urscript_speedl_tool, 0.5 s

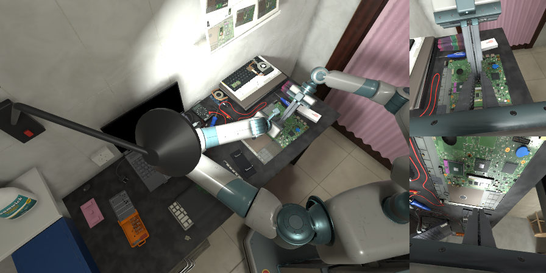R 329 1011 619, -54 71 -45, 65 0 -76, 1. L 312 994 605, 59 64 49, 64 0 -77, 13. Base. Camera 1131, -5 88 47, 100 5 0

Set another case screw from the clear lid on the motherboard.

speedl(in_tool([0.006, -0.001, 0.008, 0.01, -0.70, 0.01]), a=5) # right
rq_move(247) # right
speedl(in_tool([0.000, 0.001, 0.000, 0.00, 0.00, 0.00]), a=5) # left
rq_move(229) # left
set_base([0.000, 0.000, 0.000])
